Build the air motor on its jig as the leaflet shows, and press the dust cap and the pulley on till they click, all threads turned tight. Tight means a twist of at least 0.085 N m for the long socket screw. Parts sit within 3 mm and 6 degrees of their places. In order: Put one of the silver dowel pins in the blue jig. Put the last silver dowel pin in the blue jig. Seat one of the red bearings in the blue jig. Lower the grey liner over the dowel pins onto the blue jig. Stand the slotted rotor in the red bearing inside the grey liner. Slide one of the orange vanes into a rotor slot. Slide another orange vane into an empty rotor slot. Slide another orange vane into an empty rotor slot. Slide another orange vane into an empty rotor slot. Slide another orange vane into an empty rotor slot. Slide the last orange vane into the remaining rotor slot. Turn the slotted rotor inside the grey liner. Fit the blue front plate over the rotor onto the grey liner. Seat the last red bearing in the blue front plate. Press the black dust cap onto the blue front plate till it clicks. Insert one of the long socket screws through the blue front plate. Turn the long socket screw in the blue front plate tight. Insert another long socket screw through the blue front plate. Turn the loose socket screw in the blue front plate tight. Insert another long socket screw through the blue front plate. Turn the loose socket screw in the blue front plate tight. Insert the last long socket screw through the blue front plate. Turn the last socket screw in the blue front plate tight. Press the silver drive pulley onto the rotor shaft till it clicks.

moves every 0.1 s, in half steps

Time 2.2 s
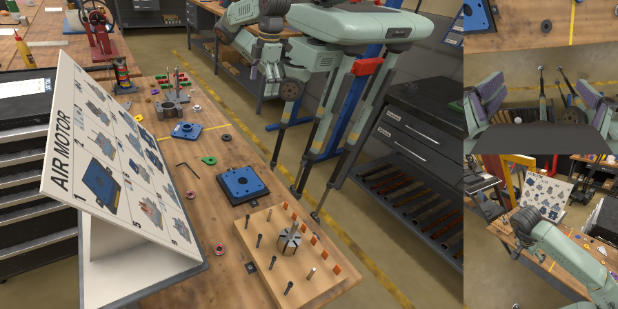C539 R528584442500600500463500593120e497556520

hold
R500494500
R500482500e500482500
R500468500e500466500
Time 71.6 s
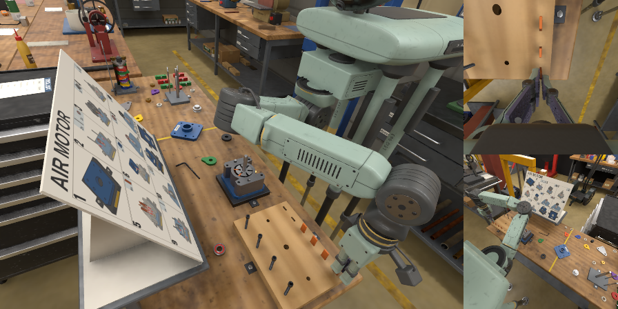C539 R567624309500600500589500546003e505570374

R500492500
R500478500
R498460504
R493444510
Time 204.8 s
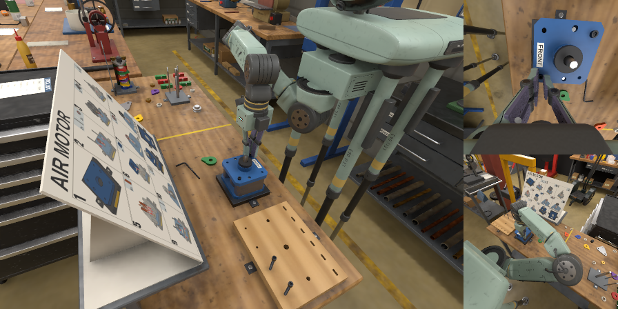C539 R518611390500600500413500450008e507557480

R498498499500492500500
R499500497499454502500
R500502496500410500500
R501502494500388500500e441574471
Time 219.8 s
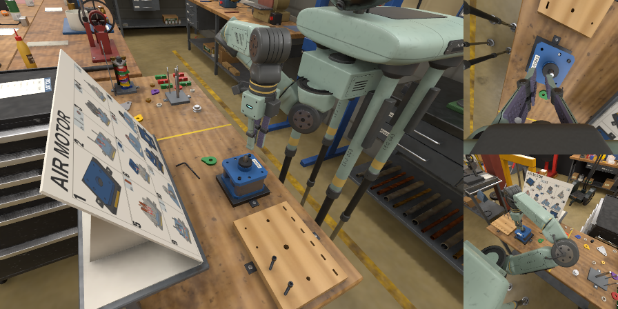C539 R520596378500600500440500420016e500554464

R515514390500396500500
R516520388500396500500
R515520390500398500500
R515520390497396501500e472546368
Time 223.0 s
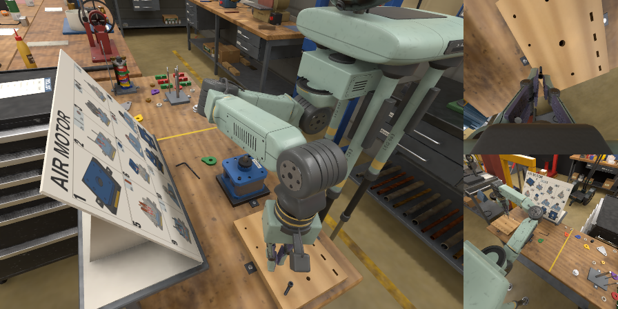C539 R528614310500600500600500500008e493572391

R501462503500494500500
R501444512500484500500
R499440527500460500500
R498452551500426500500
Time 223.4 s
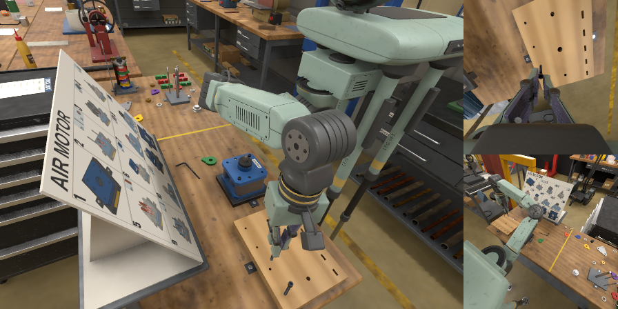C539 R529604313500600500598500521008e494568392

R499466567500402500500e481494549
R499476572500394500500e479494557
R499480572502392501500e484488557
R499480572502392501500e485492555
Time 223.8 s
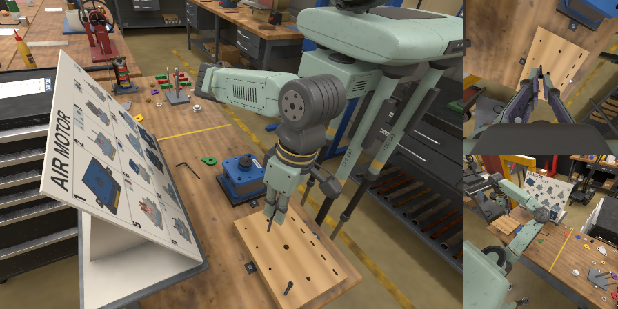C539 R528598328500600499556501583008e490567403

R499480572503392499500e488486561
R499480572503394499500e489490560
R499480572503390499500e491492561
R500480572503390499500e493494562
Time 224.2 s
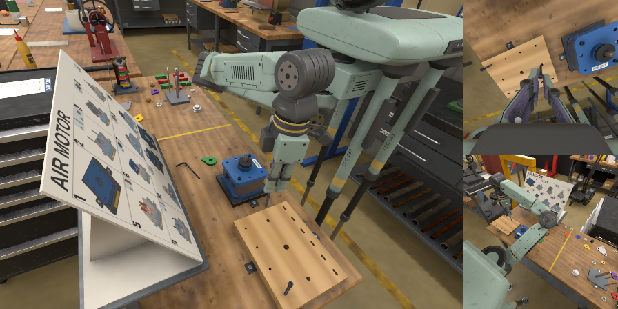C539 R528594343500600500482500598008e488565416

R500482570503394499500e496490563
R499480572500394500500e496496563
R498480573500392500500e500494565
R498480573502392501500e505490568
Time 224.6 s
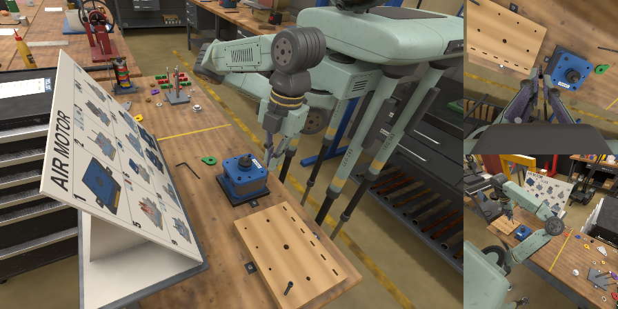C539 R528590358500600499419500558008e487564430

R500482570503396499500e509488565
R501484566503398499500e503504556
R500498556503414499500e496520538
R498522538502440501500e497520532
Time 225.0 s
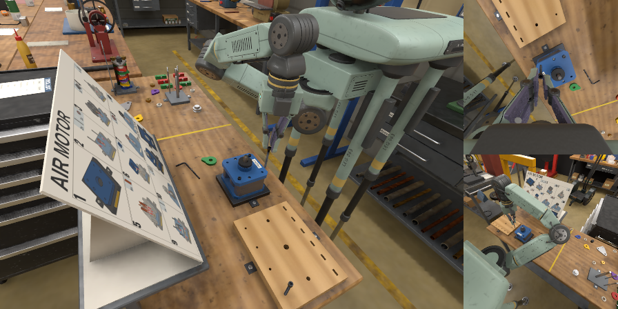C539 R528588371500600499400500496008e487565442

R499534520502470501500e498514526
R501530507503488499500e496512516
R501520503
hold
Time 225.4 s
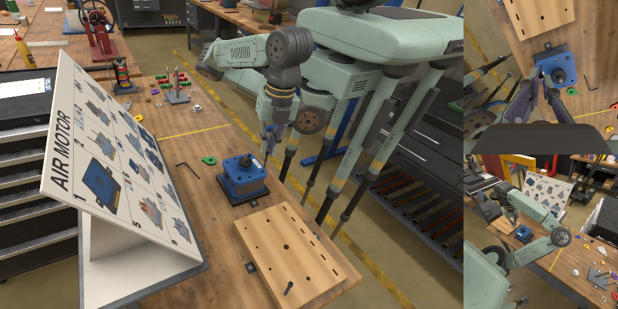C539 R528594373500600500401500486008e487567445

hold
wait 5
R499506502
R497514505
R497520505
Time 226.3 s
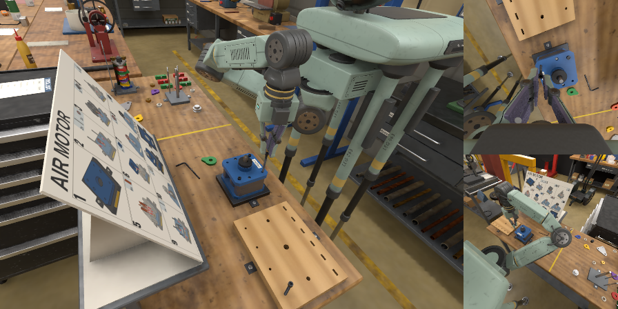C539 R527595373500600501401500487008e486568446

R499522502
R500520500
R500516500
R500510500
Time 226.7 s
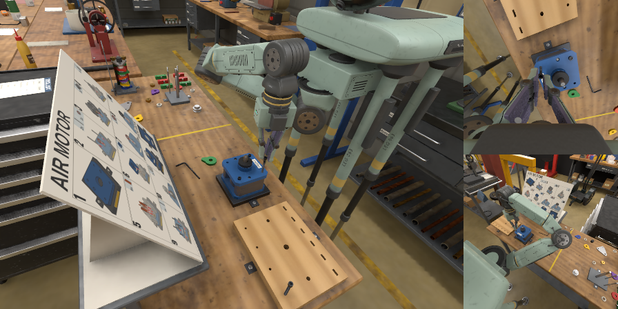C539 R527599373500600501401500487008e486571446

hold
hold
hold
R500508500
R500520500
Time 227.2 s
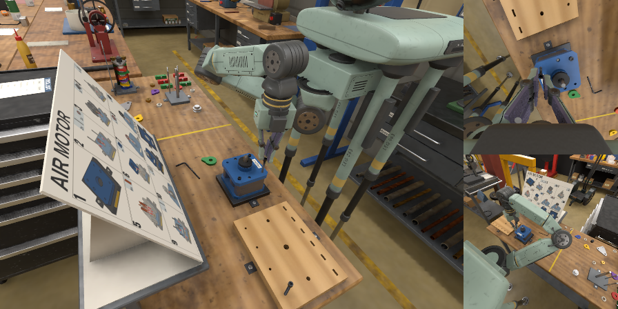C539 R527600373500600501401500487008e486571446

R500532500
R499540502e497518505
R501538503e499514506
R502530501
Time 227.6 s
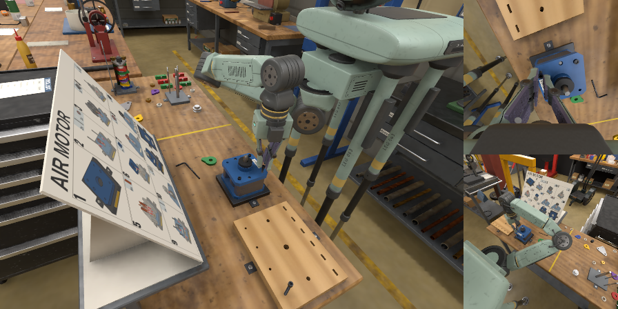C539 R527607374500600501401500487008e485575448

R500520500
R498514499
R500508500
hold
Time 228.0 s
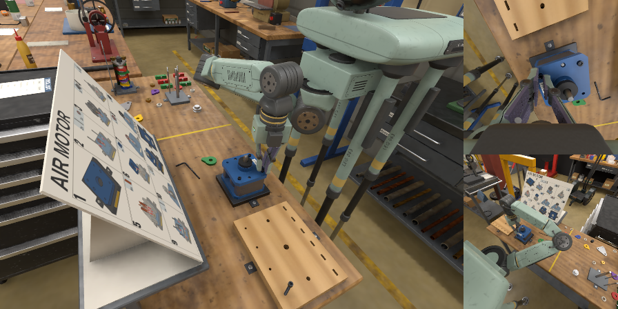C539 R527610374500600501401500487008e484577448

hold
R500504500500506500500
R499504502497520501500
R502504501497558501500
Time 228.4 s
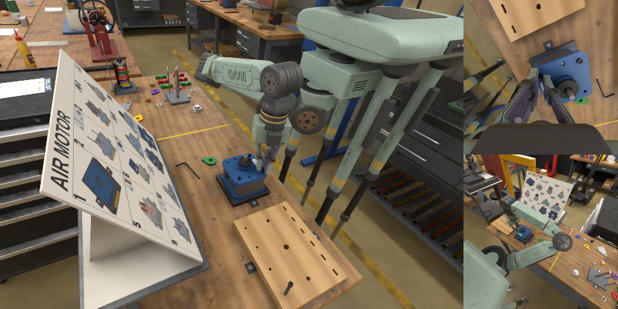C539 R527610374500600500400500493008e485576449

R504504500500596500500e528438533
R505504498500616500500
R505504498500620500500e531440523
R505504496500622500500e515470506
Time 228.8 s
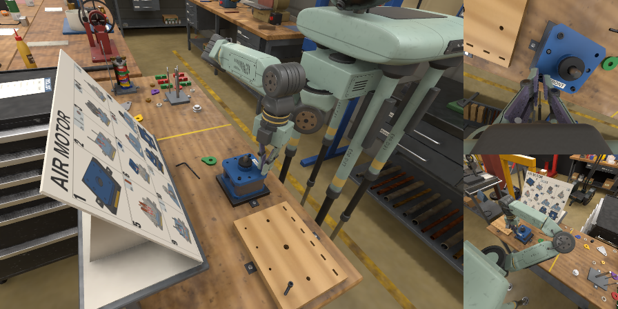C539 R528611373499600500429500571008e491563455

R505504496501620498500e504490497
R503504495501620498500e501496494
R501504494500620500500e499498493
R501504494500622500500e496504491
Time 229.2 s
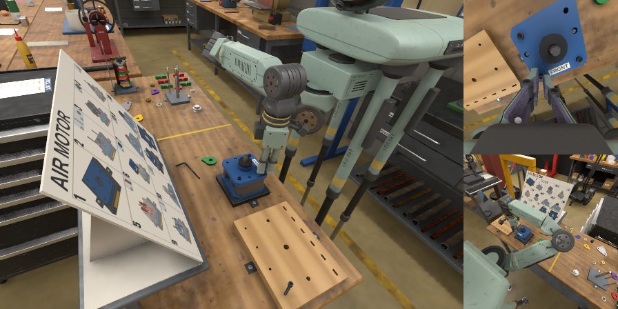C539 R529611372499600500507500600008e491561454

R499504493498620499500e495506493
R499504493498620499500e495508493
R497504494500620500500e495508493
R497504494500622500500e501498498
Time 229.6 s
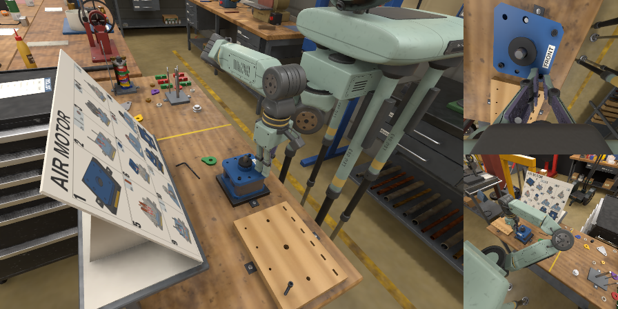C539 R528611371500600501580500560008e491562452

R494504495498620499500e503496504
R493504496498622499500e500502504
R493504496500622500500e496508500
R494504499499620502500e501502503
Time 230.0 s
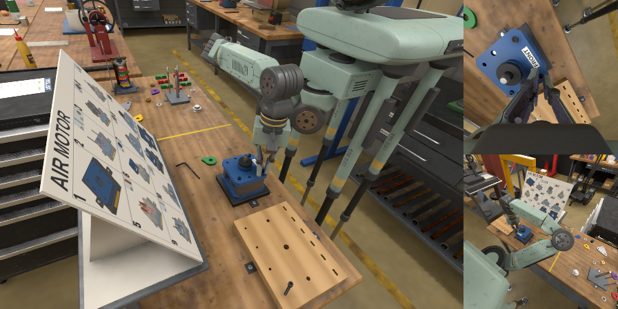C539 R527611371501600501599500489008e491562453

R494504499499622502500e501502507
R493504501499620502500e504496509
R495504502500622500500e502500510
R494504503499622502500e498506508
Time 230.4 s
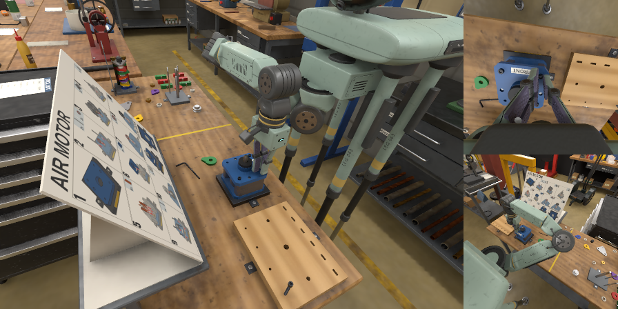C539 R526611372501600500547500411008e491561454

R495504504499620502500e497510505
R497504505500620500500e504498509
R497504505500622500500e508492511
R500504504499622502500e518474516
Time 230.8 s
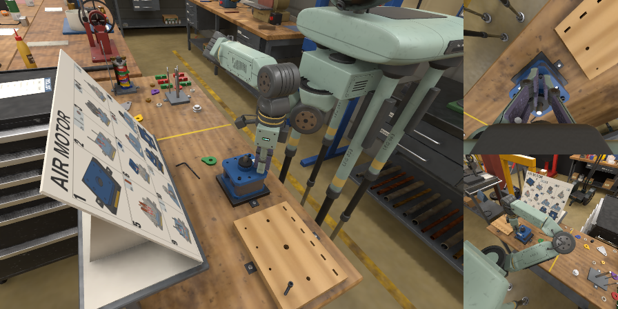C539 R526611373501600500463500407008e492562456

R500504504499614502500e516478513
R501504503500572500500e508490506
hold
R497504501502506501500
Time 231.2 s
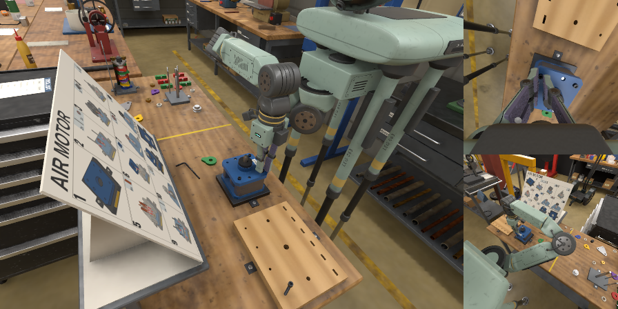C539 R527611373500600499428500430008e494559458

hold
hold
R497502501500500500506
R498502499500492500500
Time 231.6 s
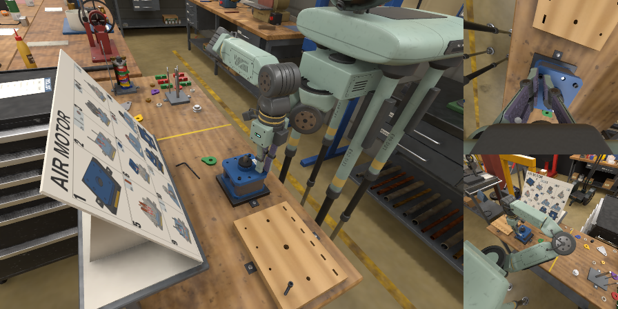C539 R526611374500600500428500430011e494559458

R499502497500454500500
R503502495500412500500e464554470
R503502495499390502500
R505502496499386502500e474548468
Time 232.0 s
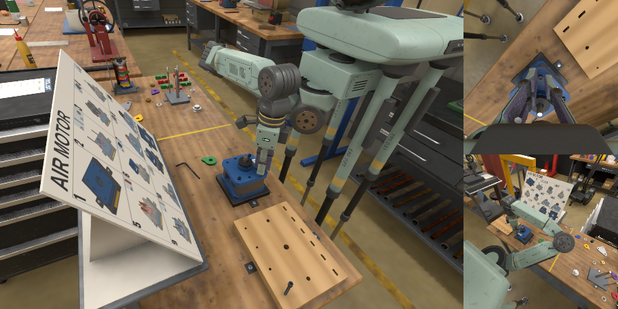C539 R527611373500600499483499402014e488568453

R505500498502384501500e485526476
R503500499502386501500e494508490
R501500498500384500500e499500497
R500500500500386500500e502496501
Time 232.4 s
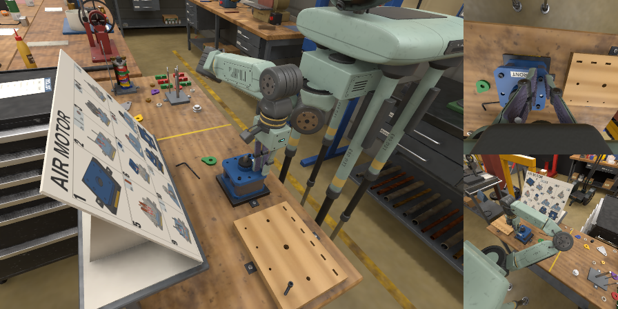C539 R527611372500600500561500420014e486571450

R500500500500384500500e499502497
R500500500500386500500e497506496
R500500500500386500500e498502499
R500500500500384500500e501498498
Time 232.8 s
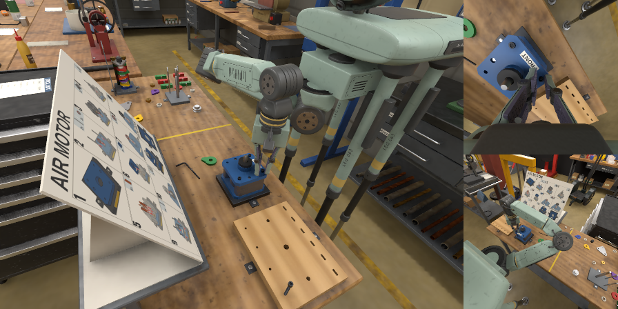C539 R527611372500600500600500491014e486572450

R502500501500384500500e504490505
R500500500500386500500e503496504
R500500500500386500500e499502497
R500500500500384500500e500500500
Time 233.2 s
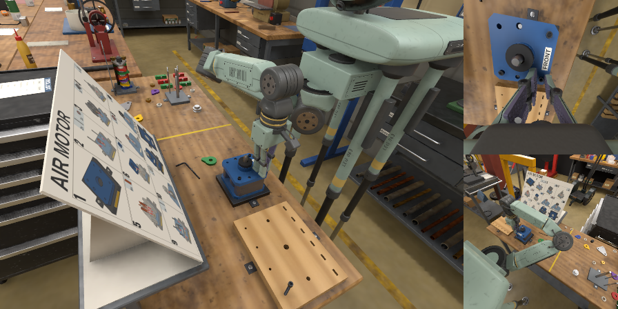C539 R527611372500600500574500567014e486571450

R500500500500384500500e501498503
R500500500500386500500e498504499
R500500500500386500500e497506496
R500502500500382500500e500500500
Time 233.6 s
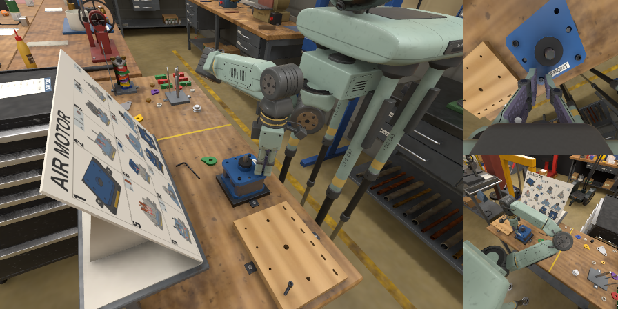C539 R527611372500600500500500600014e486572450

R502502501500384500500e502498501
R501500503500386500500e498506499
R503500504500382500500e501500503
R502500505500386500500e503496506
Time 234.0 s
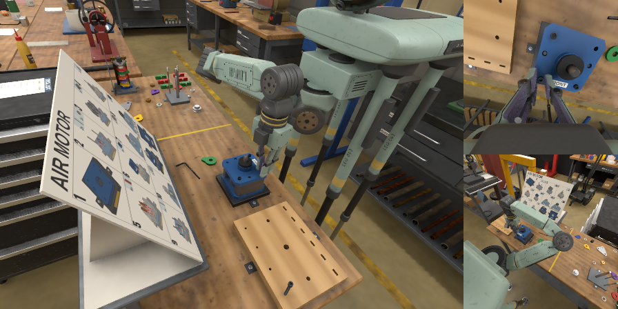C539 R528611373500600500427500568014e486572450

R499500506500386500500e504496509
R497500505500390500500e494518499
R498500504500430500500
R500500500500472500500
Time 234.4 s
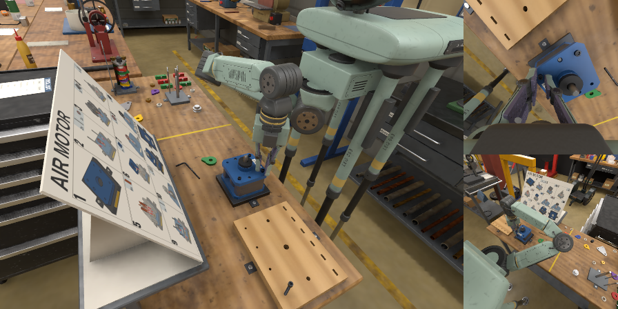C539 R527611374500600500401500513014e485574450

hold
hold
R500500500500508500493
R502500501500522500500
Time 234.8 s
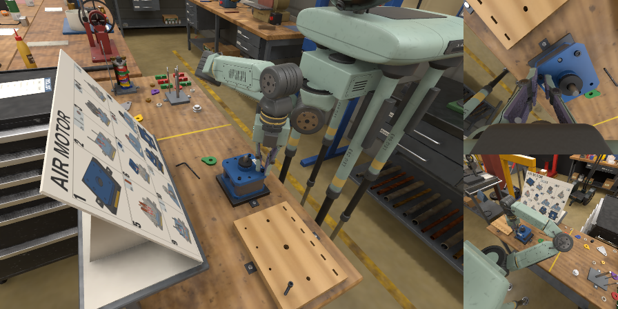C539 R528611374500600500401500516010e485574450

R504500500500560500500
R504500500500598500500e535430528
R505500498500618500500
R505500496500622500497e522458509
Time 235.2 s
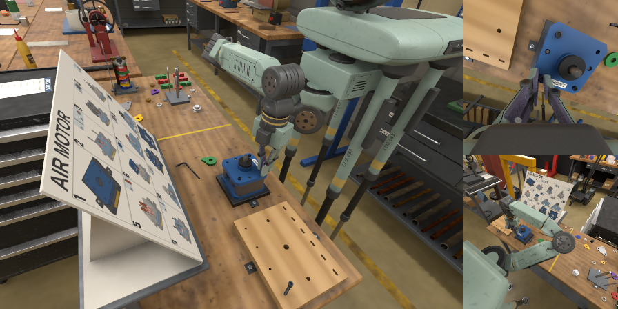C539 R528611373500600500435500576008e491563455

R503500495500624500497e503490495
R503500495501622498500e497502489
R501500494500624500500e497500492
R501500494500622500500e494504490
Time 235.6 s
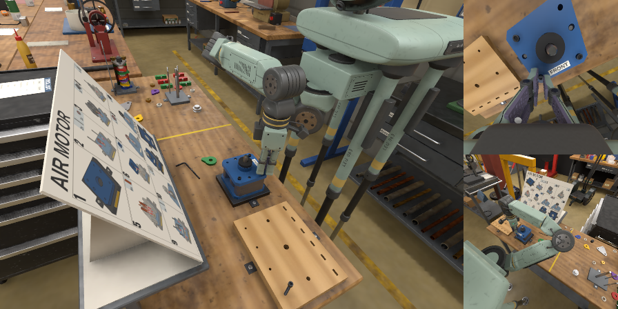C539 R529611372500600500517500599008e492561454

R499500493500624500500e492508489
R497500492498624499500e491512491
R497500494498622499500e499502497
R496500495500626500500e502496501
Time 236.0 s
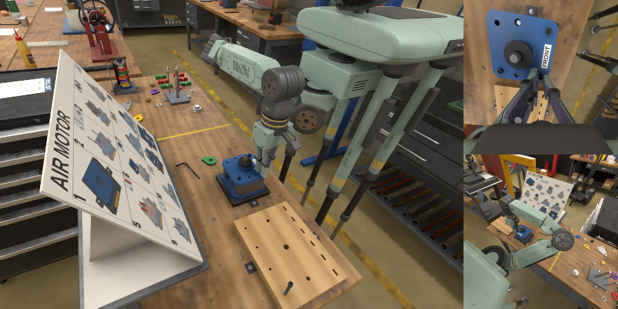C539 R528611371500600500587500549008e490562453

R494500495500624500500e502498501
R493500496500624500500e499502502
R495500497499622502500e498504504
R494500499499624502500e502500505
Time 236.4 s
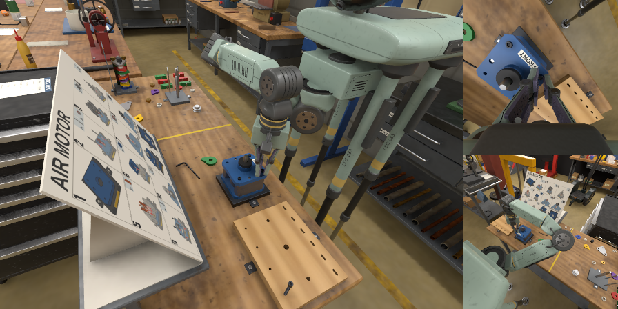C539 R527611371500600501593500463008e491562453

R493500501499624502500e501502507
R493500501499624502500e501502507
R495500502499624502500e500502509
R495500504497624501500e504500509
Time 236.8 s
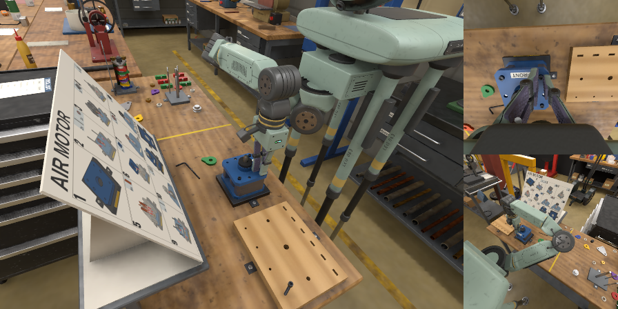C539 R526612372500600500530500404008e491562454

R495500504499626502500e502500510
R497500505500622500500e508492511
R500500504500622500500e513482514
R500500504499616502500e526464518
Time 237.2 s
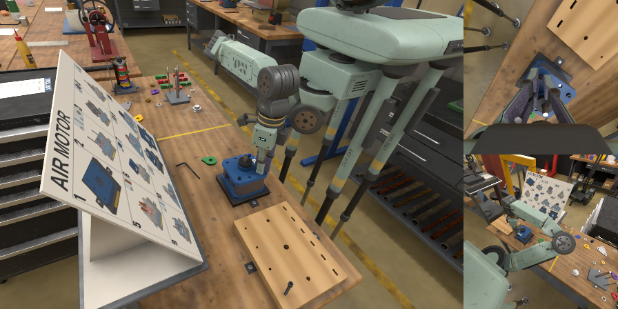C539 R526612373501600500445500416008e493561457

R501500503499576502500
R499500502
R497500501500504500500
hold
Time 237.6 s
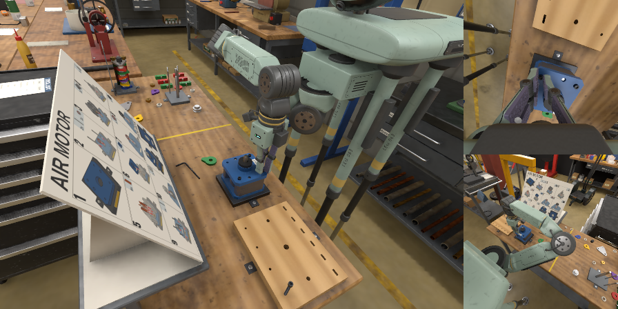C539 R527612373500600500428500431008e496556459

R497500501502500501505
R497498501
R498498499500492500500
R502500496500452500500
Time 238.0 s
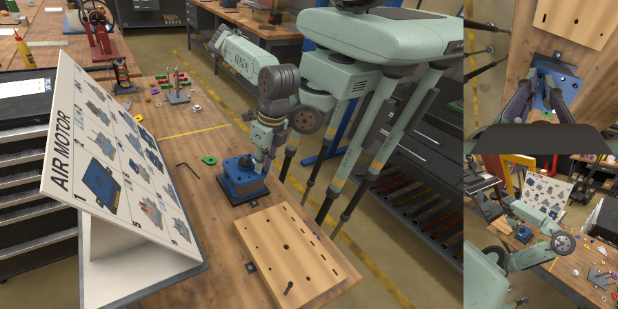C539 R526611373500600500431500427014e496556458

R503502495500410500500e460556472
R503502495500390500500
R505500496500384500500
R504500497500386500500e477542475
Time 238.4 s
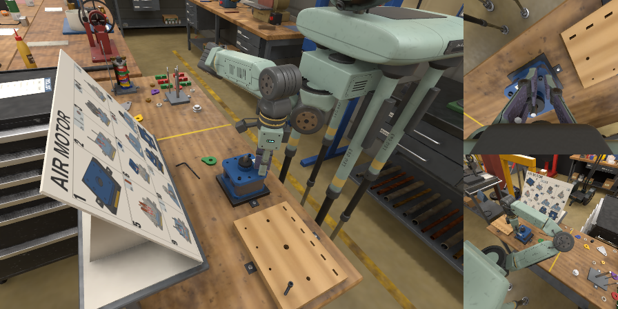C539 R527611372500600500503500400013e488568452

R503500499500384500500e490518488
R502500501499386502500e497506496
R502500501499384502500e499502497
R500500500500386500500e500500500
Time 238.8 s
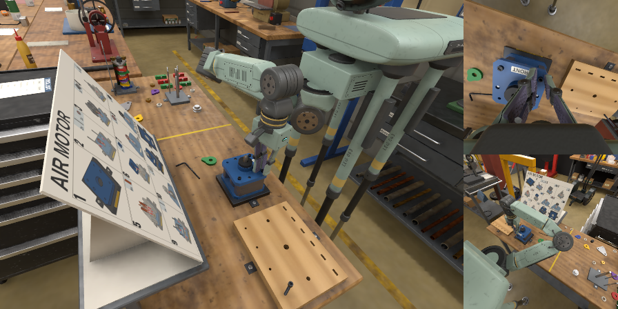C539 R527611372500600500576500435013e486571450

R500500500500386500500e501498503
R500500500500386500500e499504497
R500500500500384500500e497506496
R500500500500384500500e500498500
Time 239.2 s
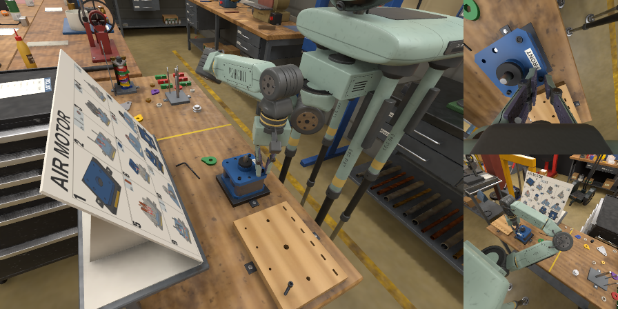C539 R527611372500600500599500512013e486572450

R500500500500384500500e504488505
R500500500500386500500e504490505
R500500500500384500500e501500498
R500500500500384500500e497506496
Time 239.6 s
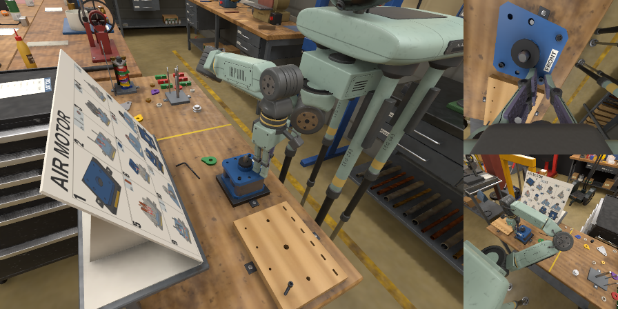C539 R527611372500600500559500581013e487571450

R500500500500384500500e499502497
R500500500500386500500e500500500
R499500502500384500500e500502500
R499500502500384500500e497508496
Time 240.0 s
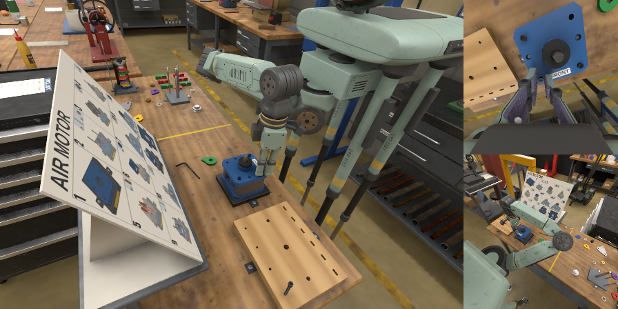C539 R527611373500600500479500598013e486571450

R502500501500384500500e500500500
R504500502500386500500e501496503
R502500505500386500500e505490512
R499500506500384500500e503500508
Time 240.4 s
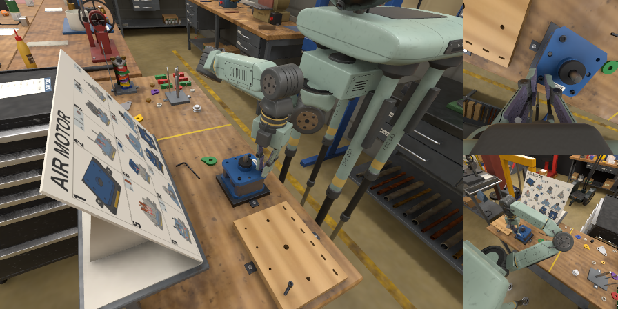C539 R528611373500600500414500551014e487571451

R499500506500394500500e501502507
R498498504500430500500
hold
R500500500
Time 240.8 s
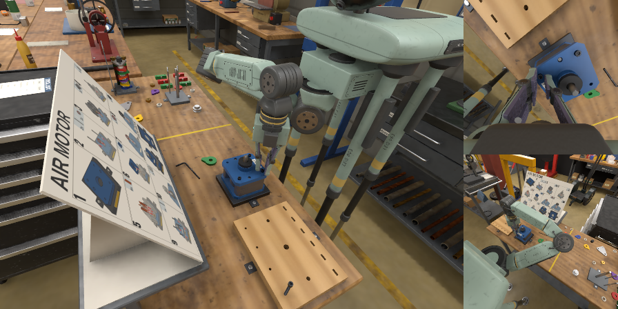C539 R527611374500600500401500513013e486572451

R501500498500500500500
R500500500500500500493
R500500500500506500500
R500500500500520500500
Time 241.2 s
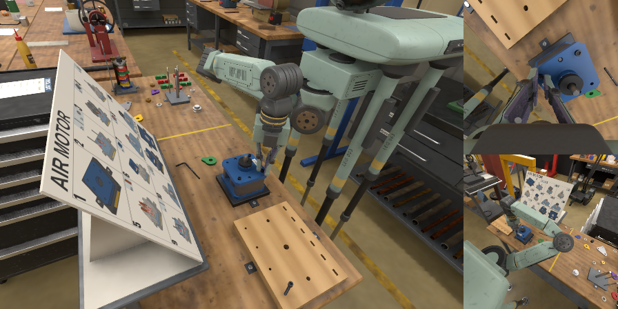C539 R528611374500600500401500515009e486572451

R503500499500560500500e522456518
R504500497500600500500
R504500497500622500497e533440519
R505500496500622500497e511478501
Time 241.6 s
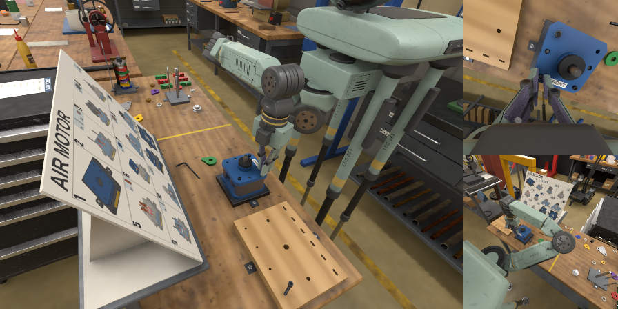C539 R528611373500600500435500576008e492562455

R503500495500622500500e497500492
R503500495500622500500e496504491
R501500494500626500500e494508490
R499500493500622500500e492510489
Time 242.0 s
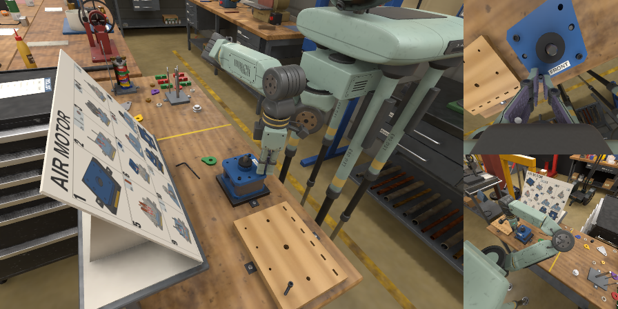C539 R529611372500600500517500598008e491562454

R499500493500624500500e496504491
R497500494499622502500e498500495
R497500494499624502500e499500497
R494500495500626500500e500500500
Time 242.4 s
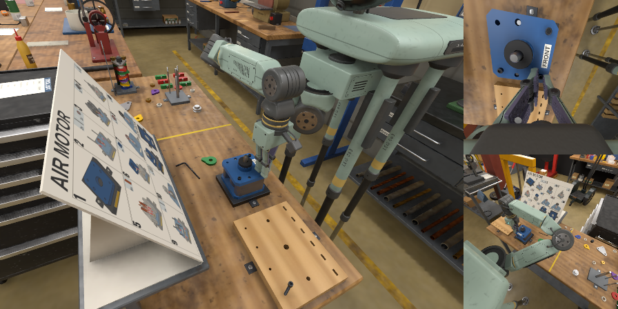C539 R528611371500600501587500549008e490562452

R494500495498624499500e501500503
R493500496499624502500e500500504
R494502499499622502500e500502504
R494502499499622502500e500502504
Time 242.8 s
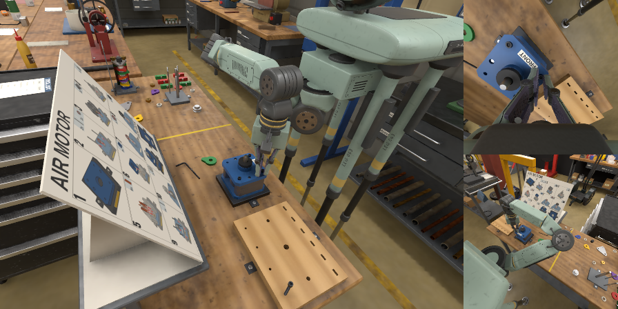C539 R527611371500600501593500464008e491562453

R493502501499622502500e503498508
R495502502500626500500e504496509
R494502503500624500500e502502510
R495502504499624502500e498508508
